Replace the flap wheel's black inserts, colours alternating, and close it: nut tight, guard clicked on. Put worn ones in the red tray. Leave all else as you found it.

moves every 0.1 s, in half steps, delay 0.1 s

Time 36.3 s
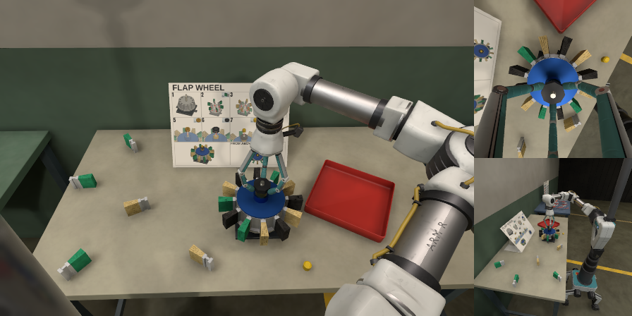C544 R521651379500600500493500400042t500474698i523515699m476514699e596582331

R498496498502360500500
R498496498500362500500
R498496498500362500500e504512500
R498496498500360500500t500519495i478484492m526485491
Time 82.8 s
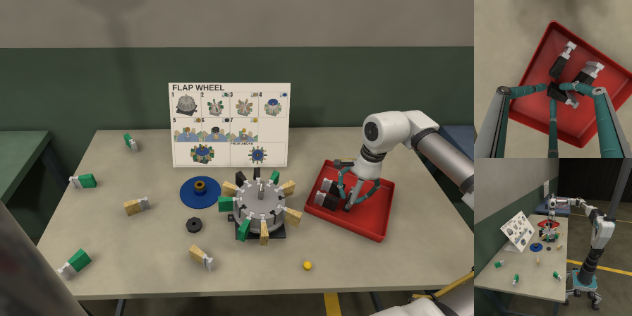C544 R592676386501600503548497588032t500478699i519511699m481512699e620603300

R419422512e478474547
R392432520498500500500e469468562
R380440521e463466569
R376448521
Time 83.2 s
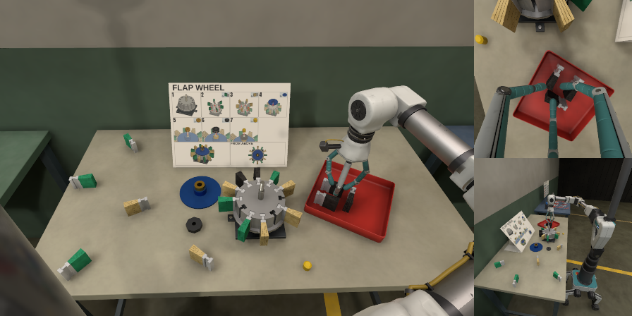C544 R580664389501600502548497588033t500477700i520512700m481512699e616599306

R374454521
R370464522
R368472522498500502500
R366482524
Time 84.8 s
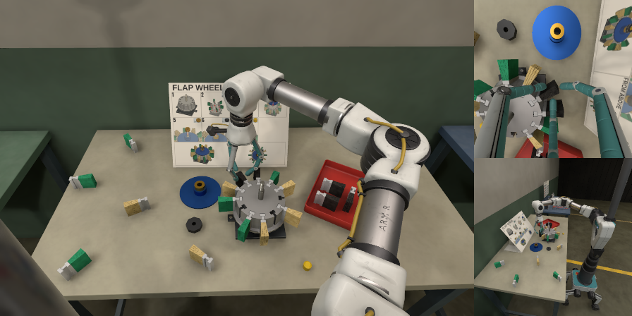C544 R506664403500600500547500588033t500477700i520512700m481512699e576593348

R498512498
hold
hold
hold
Rt500506500i495497500m503498501
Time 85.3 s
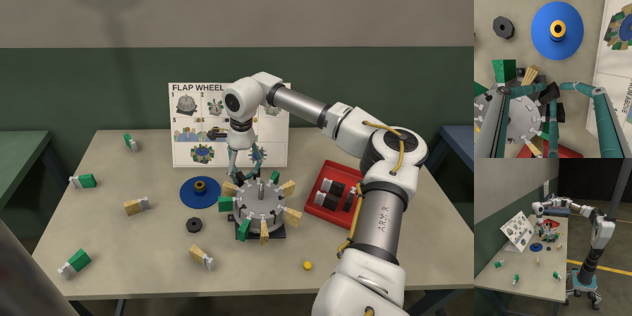C544 R506668403500600500547500588033t500477700i520512700m481512699e577595348

hold
Rt500506500i495497500m504498501
Rt500504500i496497500m505497500
Rt500507498i492495497m508495497
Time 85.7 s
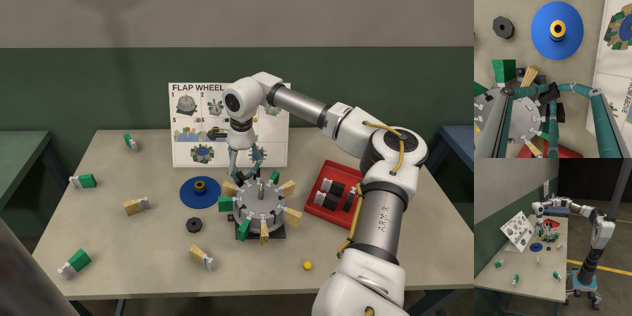C544 R506668403500600500547500588022t500484700i515509700m484510700e577595348

Rt500502500i498499500m503498500
Rt500504499i495497498m505497498
Rt500508497i490495496m510494496
R498492498498500500500t500509496i488493495m512492495
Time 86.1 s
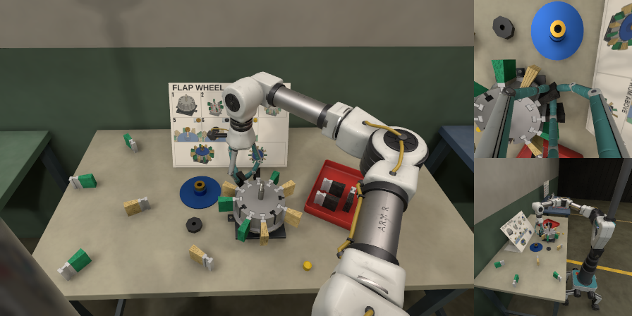C544 R506668403500600500547500588018t500485700i513508700m486509700e577595348

R496484500494500498500t500507497i491495497m509494496
R496470500494500496500t500507498i491495497m510493496
R496458498t500511497i487493496m514491495e488476503
R498450498t500512496i485491494m516490493
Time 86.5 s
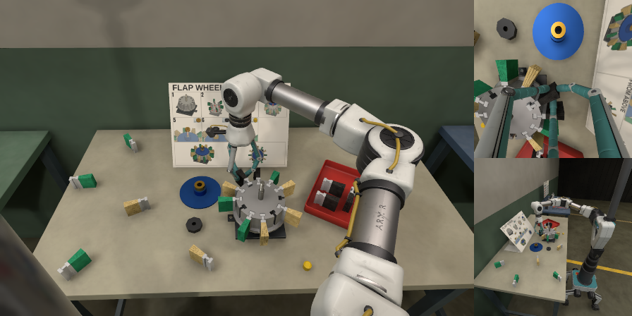C544 R506665403501600497547502588017t500486699i512507699m486508699e575594349

R500444496
R500440498i487492495m515490494
R502432496t500510497i487493496m514490495
R515422493498506500500
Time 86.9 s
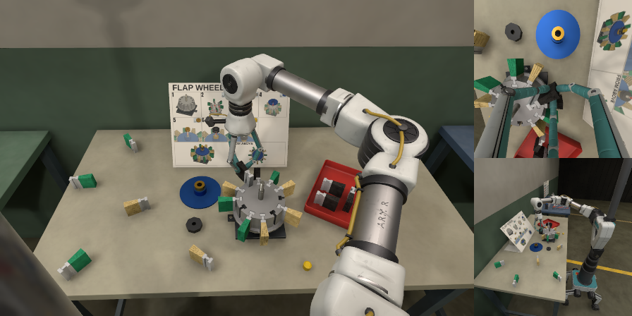C544 R506655403502600497547502588016t500486699i512507699m487508699e574589348

R539412489498516500500
R567408485500526498500i488494495m513491495
R588412478500532498500t500509497i490494496m512492495
R600432473500536500500t500508498m511492496
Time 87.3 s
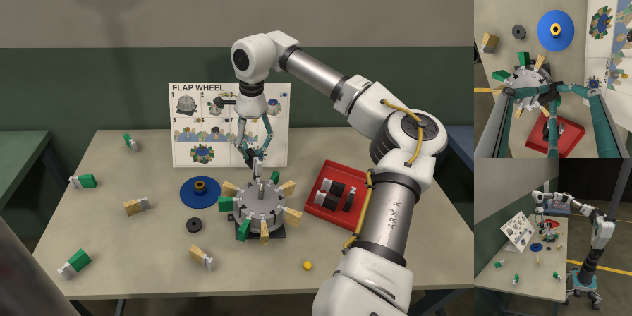C544 R513642402502600497555502584016t500486699i512507699m486508699e577583345

R610464472500536500500i491495497m510492496e577494441
R618498473498536500500
R620522471498534498500t500508498i492496497m510493496
R620538471498534498500t500507498m509494497
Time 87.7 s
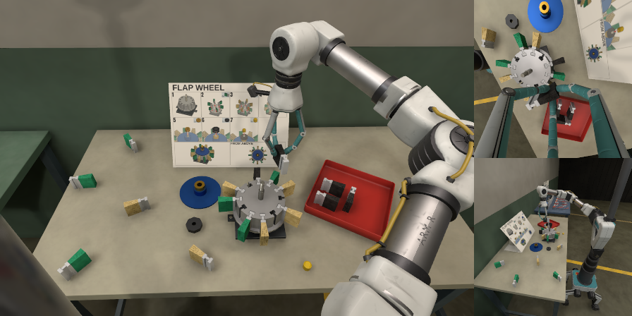C544 R535635397500600496574502568017t500486699i512507699m486508700e591581335

R618544471500534498500i493496498
R617546471500536500500t500506498i494497498m508494497
R617546471500536500500i495497498m508495497
R616546473500536500500t500505498m507495497e555530430
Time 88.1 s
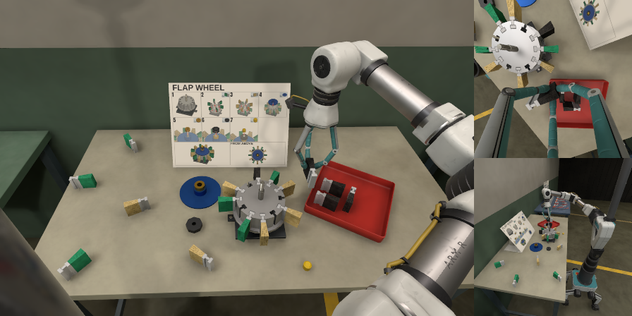C544 R557643392500600496587502550017t500485699i512507699m486508700e604588323

R616546473500534498500
R617546471500534498500t500506498
R617548471500534498500t500508498i491495497m510492496
R616548471500536498500t500510497i489494496m513491495
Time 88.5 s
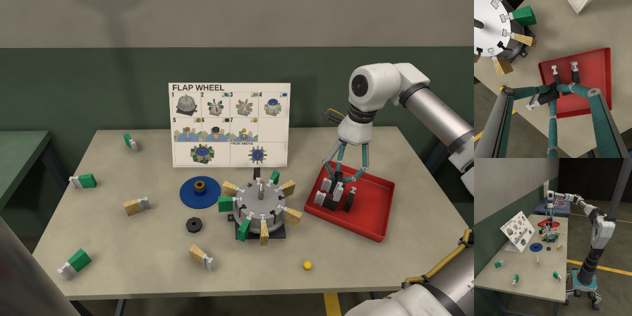C544 R579652387499600496595502530017t500485699i512507699m486508699e614593310

R616546471500536498500i489493496
R610548472500532500500i490494496
R598556475500528500500t500509497m512492495
R572548481500520498500i491495497m511492496
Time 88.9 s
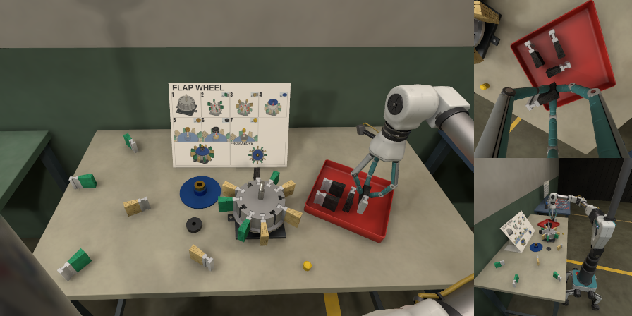C544 R598660383498600496599502511016t500486699i512507699m486508699e620599299

R537528489t500508498
R510508497500504498500
R500498498
hold
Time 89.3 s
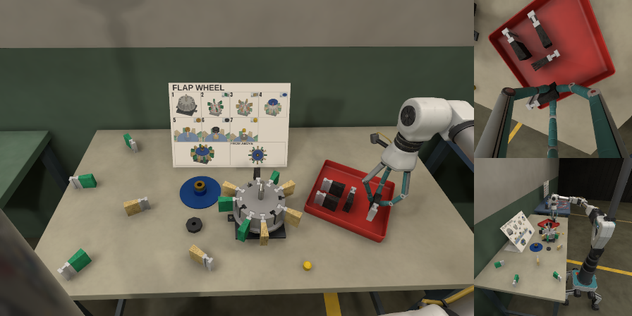C544 R607667381498600496600502502017t500486699i512507699m486508699e621601295

Ri493495497m510493496
R496508498t500507498i494496498m509494497
R494528498500498500500t500506498m508494497
R494544498i494497498
